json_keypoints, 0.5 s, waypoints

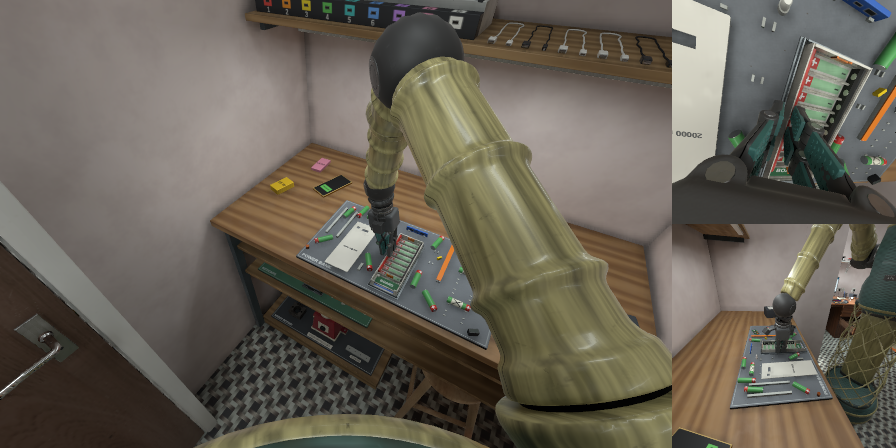R 796 -221 49, -14 -19 -97, -56 -79 24, 12. Base. Camera 132 -6 798, 72 -5 -69, -7 -100 0
{"arm": {"points": [813.0, -197.8, 165.9, 805.3, -208.2, 45.5, 787.3, -233.9, 53.2]}, "base": [0.0, 0.0, 0.000]}

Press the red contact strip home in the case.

{"arm": {"points": [813.0, -198.1, 150.4, 805.4, -208.5, 30.1, 787.5, -233.9, 37.6]}}
